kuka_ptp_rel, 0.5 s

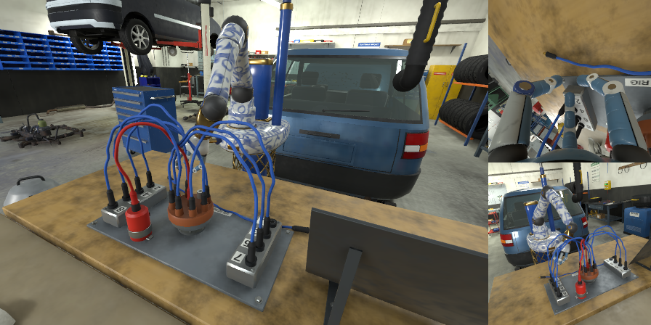R joints -18 42 -4 98 -33 56 -1, 521 -2 108, -4 -52 -86, 78 52 -35, 27, tips 0 -22 146, 19 11 147, -19 11 147. Torso joints 584. Base. Camera 1088 474 432, -84 -37 -39, -41 91 3

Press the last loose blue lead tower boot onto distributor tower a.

PTP_REL {A1 5.60, A2 12.11, A3 -0.06, A4 -7.47, A5 -5.56, A6 13.09, A7 -24.00}
GRIP(27.4)
